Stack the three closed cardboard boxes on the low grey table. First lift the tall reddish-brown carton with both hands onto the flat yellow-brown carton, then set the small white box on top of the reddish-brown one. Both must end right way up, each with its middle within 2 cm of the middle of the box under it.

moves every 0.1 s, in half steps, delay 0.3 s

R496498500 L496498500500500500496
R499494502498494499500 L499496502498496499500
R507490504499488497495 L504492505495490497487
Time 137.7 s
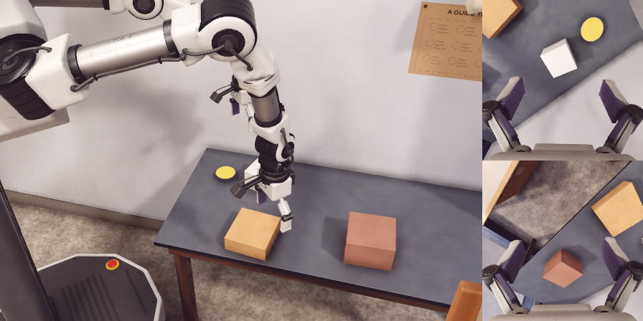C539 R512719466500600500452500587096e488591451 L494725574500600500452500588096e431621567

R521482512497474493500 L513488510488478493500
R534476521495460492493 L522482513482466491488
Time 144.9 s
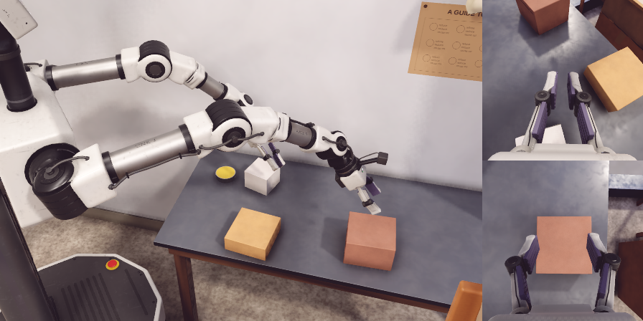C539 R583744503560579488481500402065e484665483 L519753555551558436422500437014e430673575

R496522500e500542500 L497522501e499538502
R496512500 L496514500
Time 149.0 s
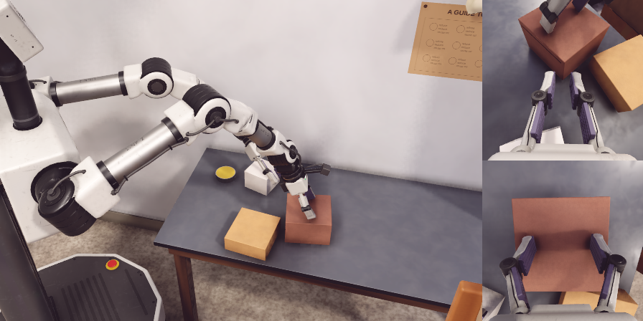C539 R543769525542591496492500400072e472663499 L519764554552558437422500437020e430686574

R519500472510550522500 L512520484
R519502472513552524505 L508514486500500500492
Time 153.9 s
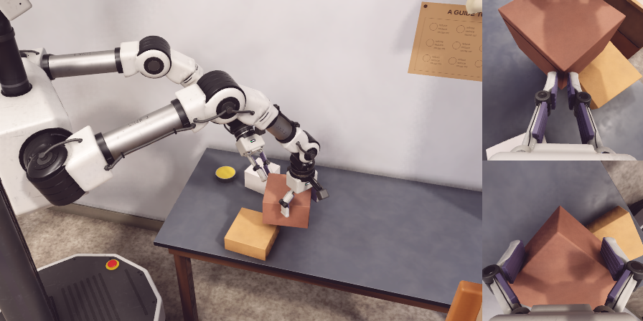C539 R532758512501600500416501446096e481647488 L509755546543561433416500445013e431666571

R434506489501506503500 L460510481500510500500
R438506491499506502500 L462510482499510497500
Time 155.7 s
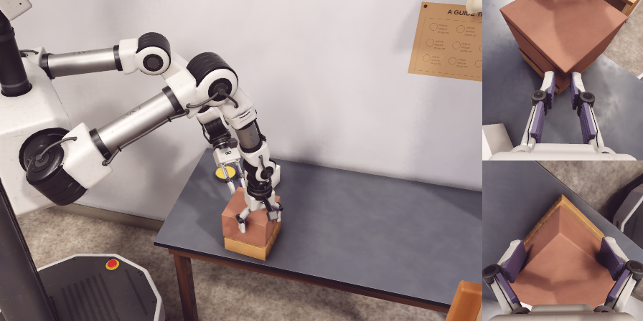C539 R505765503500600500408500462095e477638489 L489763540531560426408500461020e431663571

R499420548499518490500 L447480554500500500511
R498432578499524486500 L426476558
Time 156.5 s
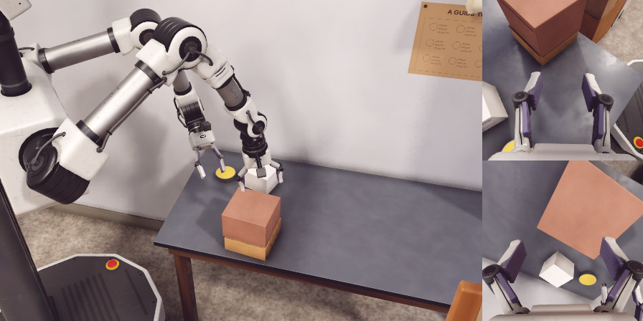C539 R506742524515599500402514484095e460622500 L466757556532560427408501461057e427651582

R497532615527536498500 L401482529499502502514
R497544610530540504500 L421486523
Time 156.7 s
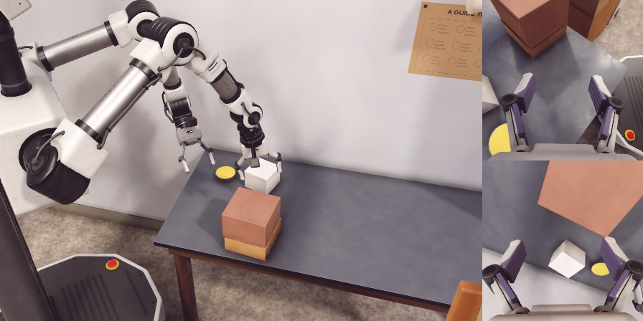C539 R506743536519598503402519496095e455625509 L456755559532560427408501461075e424647587

R497554606533544508500 L445488514
R497564594535544512500 L471494506502502501500
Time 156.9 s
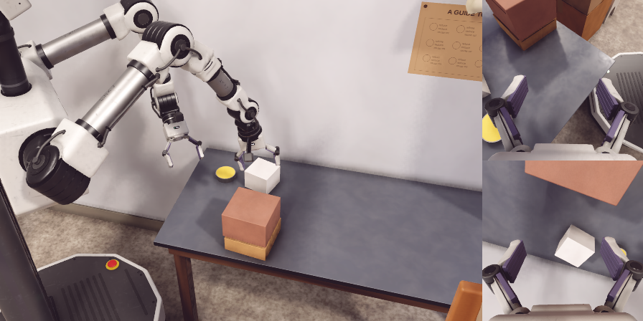C539 R506745548522597508403521510095e452630515 L446753563532560426408501460092e420643594

R498566578533542515500
R498554557525534513500
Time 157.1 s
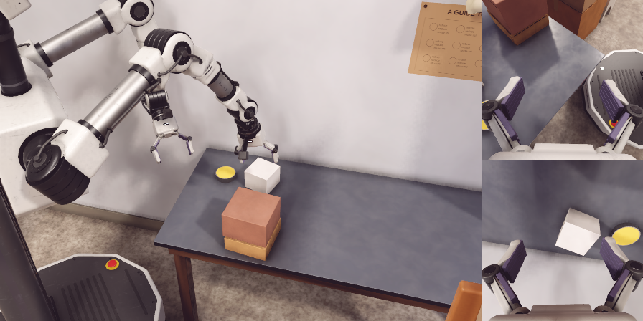C539 R505750559522597514405518526095e451636519 L438752565532559426408500461096e416641601

R500536535518522509500 L499498497
R500518516
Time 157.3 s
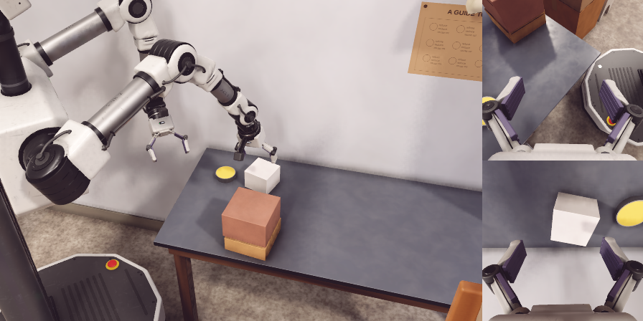C539 R505755566521596519409512539095e453644521 L436751566532560426408501461096e414640604

hold
hold
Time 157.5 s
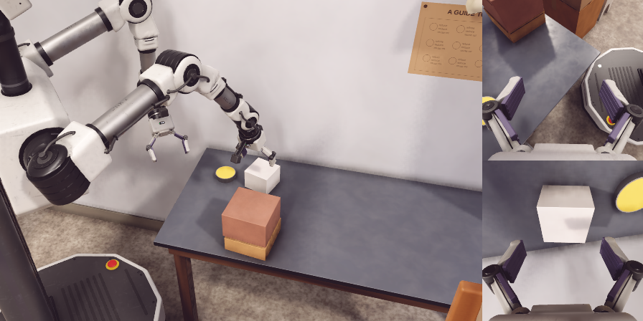C539 R505762574519595526415503553095e454652522 L436751566531560426408500461096e414640604

hold
hold
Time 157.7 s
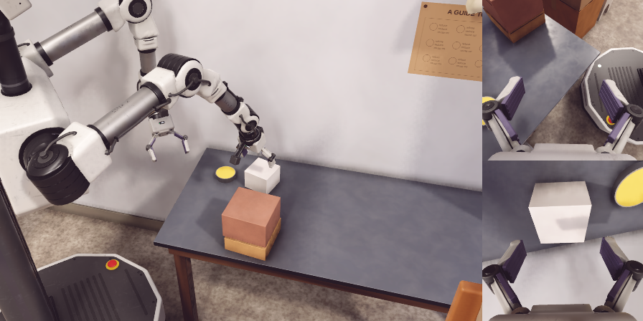C539 R505763576519594528416500555095e455654523 L436751566531560426408500461096e414640604

hold
R498496496 L502500497
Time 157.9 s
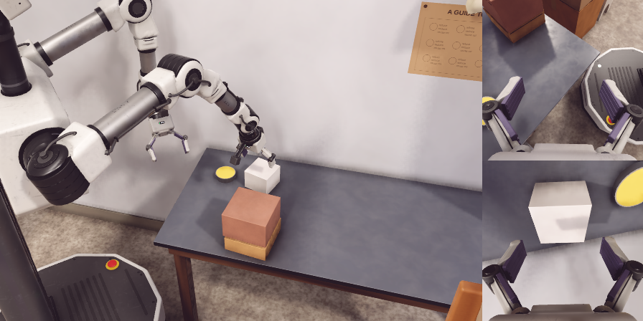C539 R505763576519594528416500555095e455655523 L436751566531560426408500461096e414640604

hold
R498498496
hold
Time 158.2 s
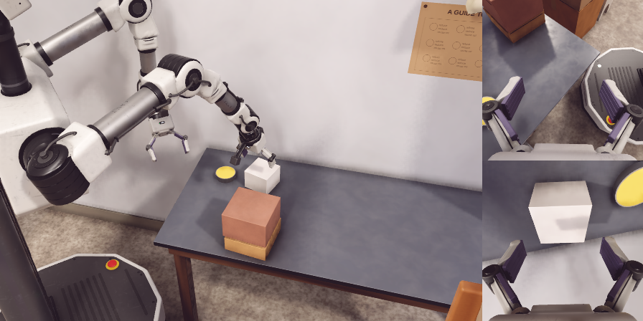C539 R505764576519594528416500555095e455655522 L436751566531560426408500461096e414640604

hold
hold
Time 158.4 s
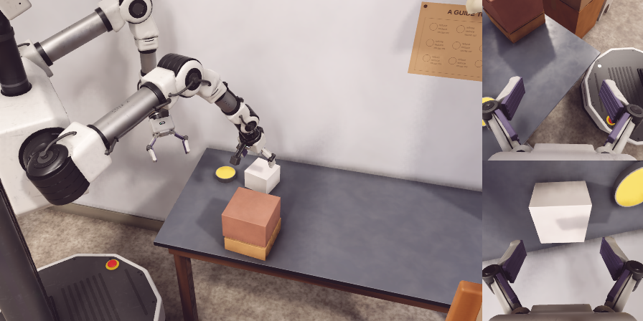C539 R505763575519594528416500555095e455654522 L436752566531560426408500461096e414640604

R500508496
R502520497
R503530502
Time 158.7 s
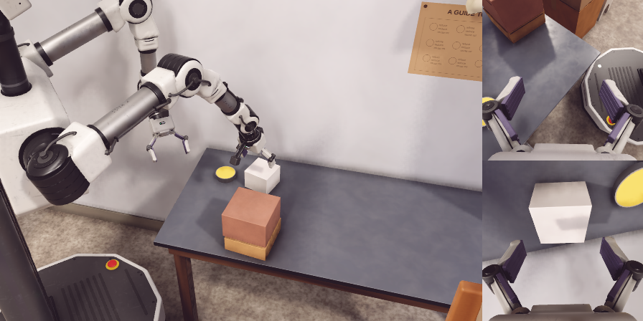C539 R505763575519594528416500555095e455654522 L436752566531560426408500461096e414640604

R506534506
R506536506
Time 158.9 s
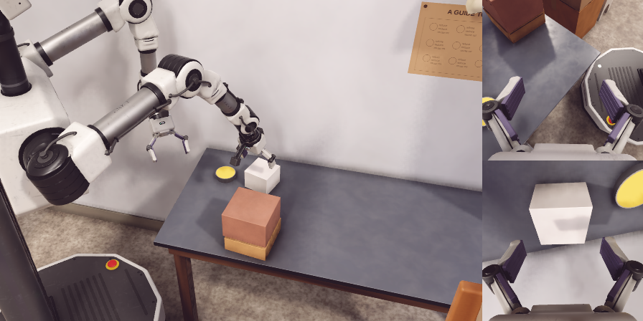C539 R505765575519594528416500555095e456655522 L436751566531560426408500461096e414640604

R505536508
R507536509
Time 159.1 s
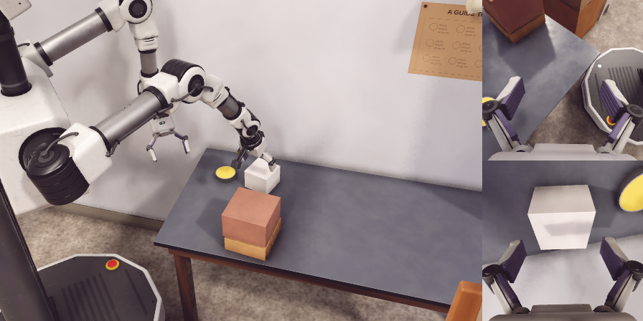C539 R506768576519594528416500555095e457658522 L436752566531560426408500461096e414640604

R507536509
R507536509
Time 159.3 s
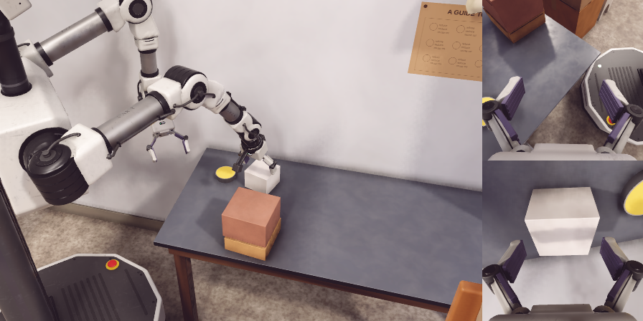C539 R506771576519594528416500555095e458663522 L436752566531560426408500461096e414640604

R505532508
R504526505
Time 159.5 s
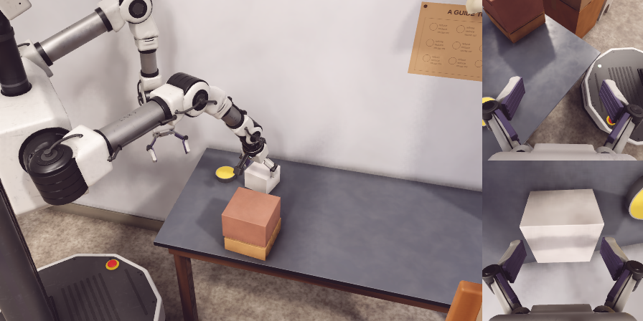C539 R507776578519594528416500555095e459668522 L436751566531560426408500461096e414640604

R502520504
hold
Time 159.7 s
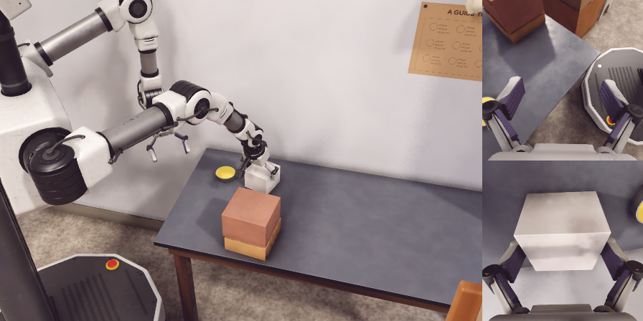C539 R508779579518594528416500555095e459673521 L436752566531560426408500461096e414640604

R498502499
hold
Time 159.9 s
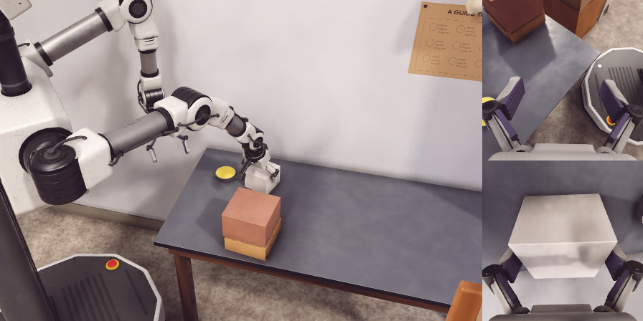C539 R509783580518594528416500555095e460677521 L436752566531560426408500461096e414640604

hold
R498498499500500500490
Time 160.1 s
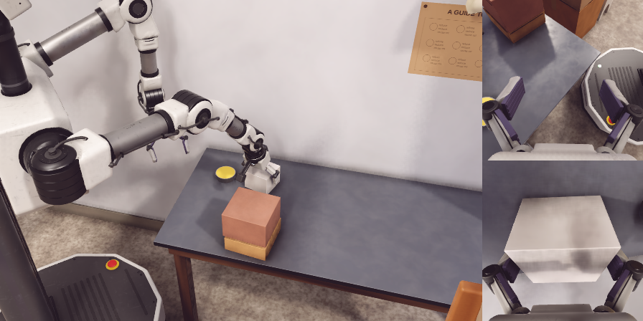C539 R509784580519594528416500555095e460680520 L436752566531560426408500461096e414640604

hold
hold
hold
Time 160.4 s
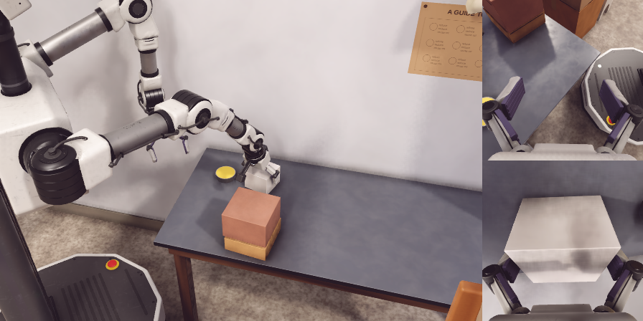C539 R509784580519594528416500555095e460680520 L436752566531560426408500461096e414640604

R499488497
R499472497
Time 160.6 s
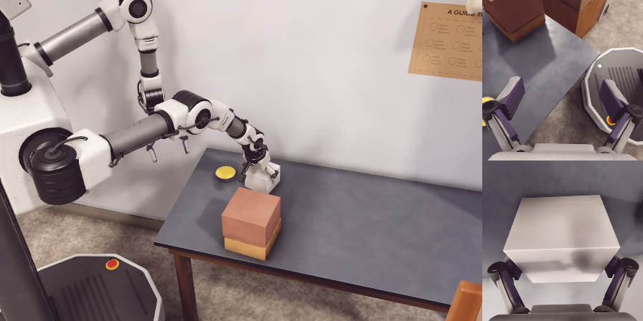C539 R509784580519594528416500555087e460680521 L436752566531560426408500461096e414640604

R498448499
R497430498
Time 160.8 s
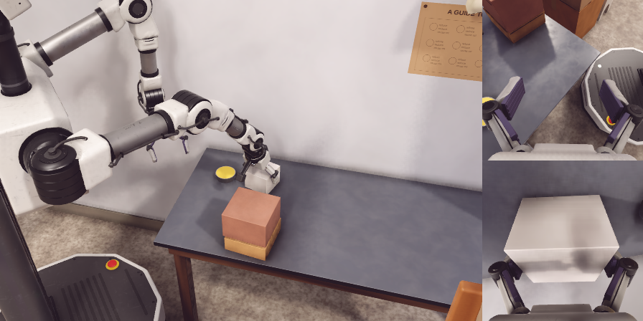C539 R509784580519594528416500555087e460680521 L436752566531560426408500461096e414640604

R499426497
R499438497
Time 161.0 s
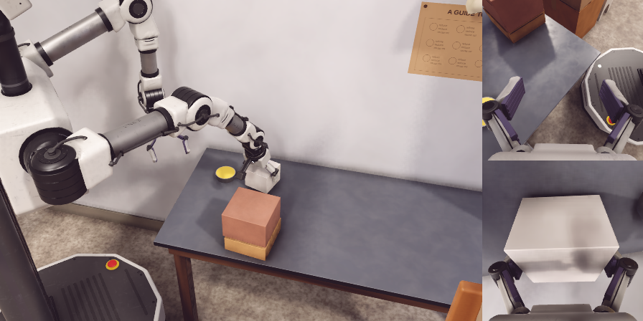C539 R509782580519594528416500555087e460677521 L436752566531560426408500461096e414640604

R499458497
hold
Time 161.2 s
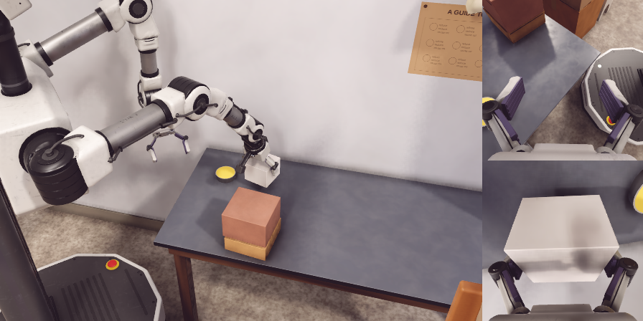C539 R509773580519594528416500555087e459670522 L436752566531560426408500461096e414640604

hold
hold
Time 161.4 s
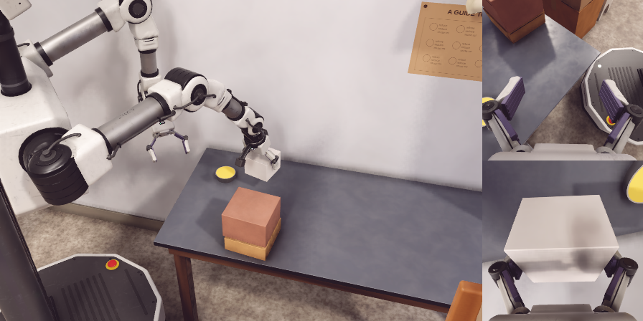C539 R509768580519594528416500555087e458664522 L436751566531560426408500461096e414640604

R497486486
R494472475500496500500
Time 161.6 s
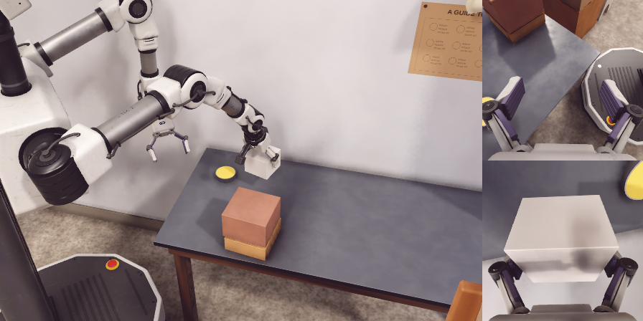C539 R509767580519594528416500555087e458662522 L436752566531560426408500461096e414640604

R492450458502494501500
R491438445500490500500
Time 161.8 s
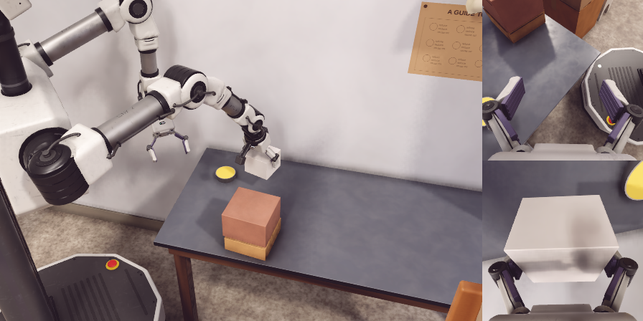C539 R509767580519594528416500555087e458662522 L436752566531560426408500461096e414640604

R490430436500490500500
R488430430500490500500
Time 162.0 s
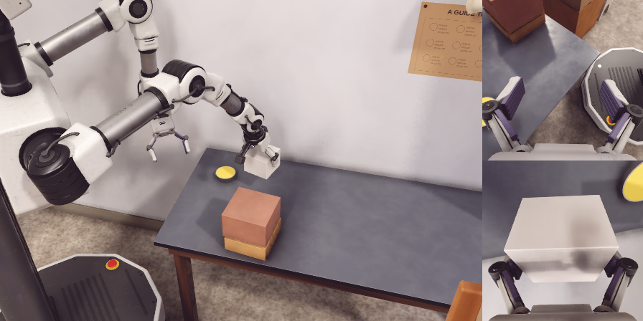C539 R508763577518594529415500553087e457658522 L436752566531560426408500461096e414640604

R487436425499490502500
R486444419499488502500
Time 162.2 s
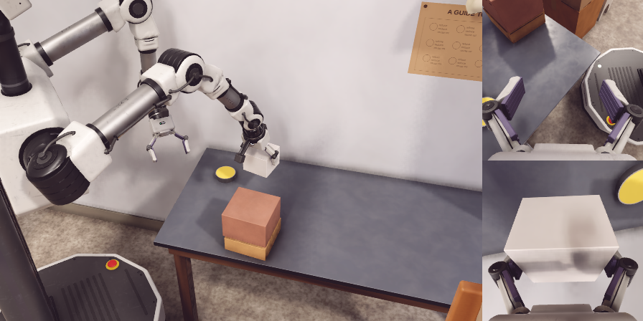C539 R507757571518594530414500550087e457650520 L436752566531560426408500461096e414640604

R483454415499490502500
R482462413499490502500
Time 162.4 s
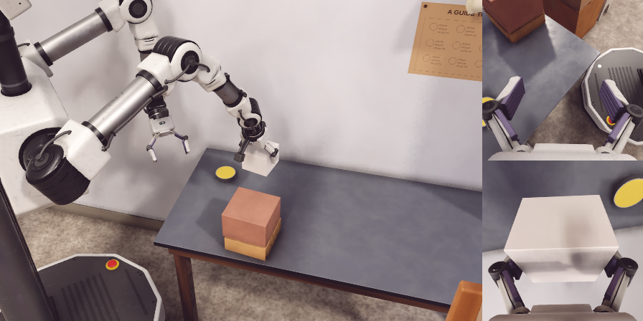C539 R507751566517594530412500548087e456641518 L436752566531560426408500461096e414640604

R483478408499492502500
R482492405500494500500
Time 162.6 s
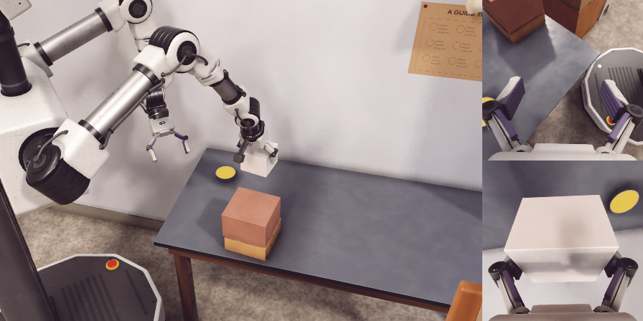C539 R506745558516594531411500545087e455633514 L436752566531560426408500461096e414640604

R483502404500496500500
R483510404499496502500
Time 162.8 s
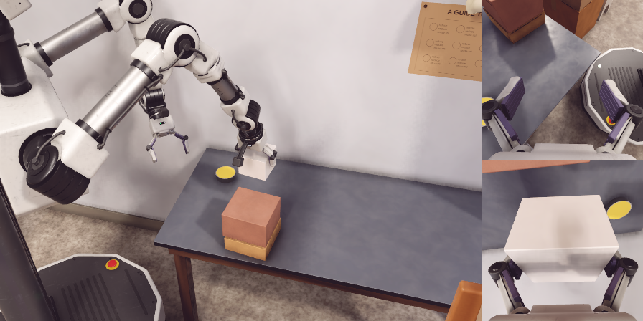C539 R504741547514594531409500541087e455626509 L436751566531560426408500461096e414640604

R481516407
R481522414497498501500
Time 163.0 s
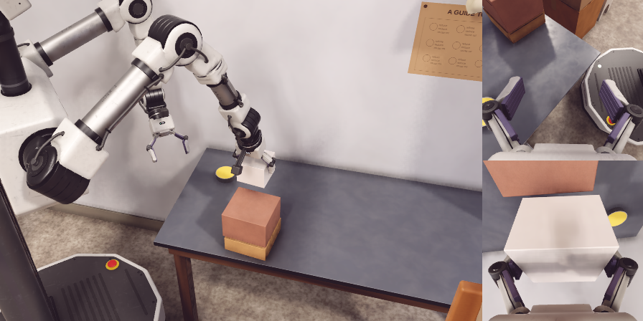C539 R503740540514594532408500540087e458622503 L436751566531560426408500461096e414640604

R487524441
R491526464
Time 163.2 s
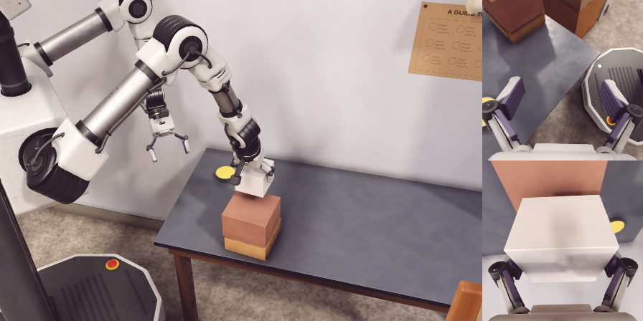C539 R501741528513594532408499538087e462620496 L436751566531560426408500461096e414640604

R493528484
R494526494
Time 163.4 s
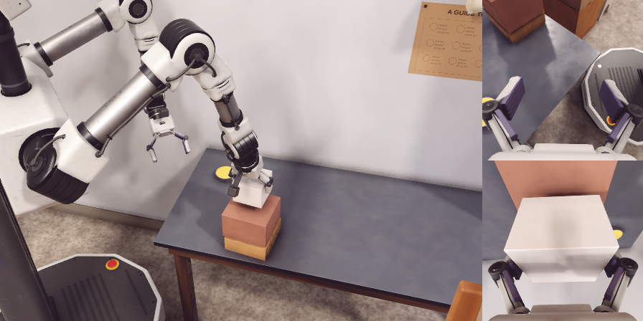C539 R500743520512594532407499537087e466619489 L436751565531560426408500461096e414640604

R497518498
R497512498
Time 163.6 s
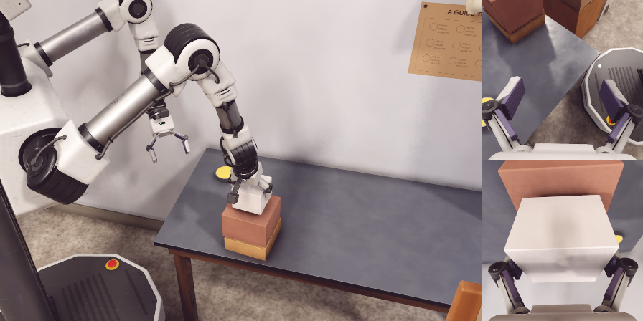C539 R499746517512594532407500537087e468620486 L436751565531560426408500461096e414640604

hold
hold
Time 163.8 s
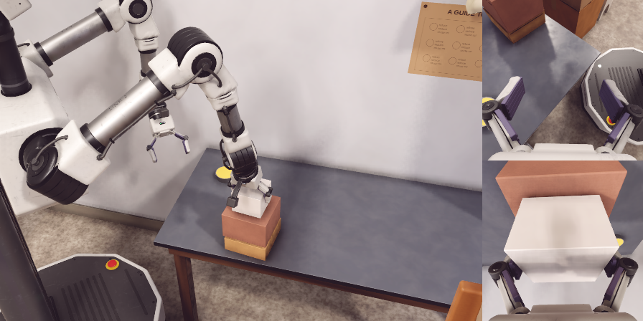C539 R499749517512594531407500537087e470623486 L436752566531560426408500461096e414640604

hold
hold
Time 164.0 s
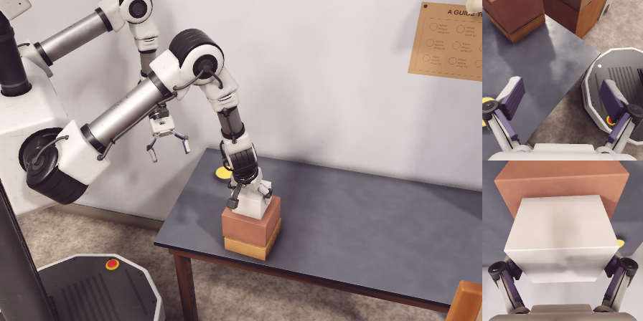C539 R499750517512594531407500537087e470624487 L436751566531560426408500461096e414640604

R497502498501500498509
hold
R497500501500500500500
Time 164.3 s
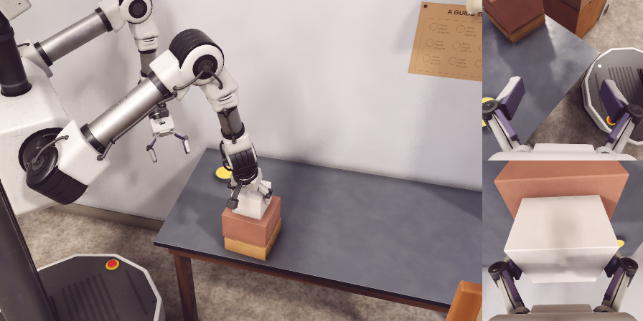C539 R499750517512594531407500538087e470624487 L436751565531560426408500461096e414640604

hold
R497498498
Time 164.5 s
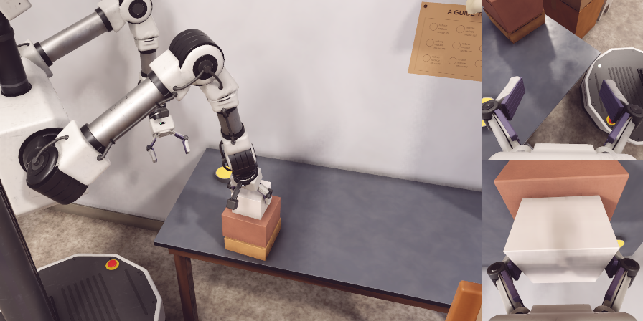C539 R499750517513594532407500538095e470624487 L436752566531560426408500461096e414640604

R496492495
R496484495
